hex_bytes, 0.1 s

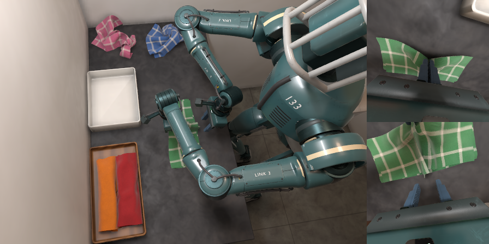R 149 1011 459, -28 96 -4, -16 0 99, 41. L 11 997 438, 8 100 0, -16 1 99, 3. Camera 1063, 5 91 42, 100 -6 0

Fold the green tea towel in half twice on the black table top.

800800800800800800A1680B8017BC7FA7E5803FE8
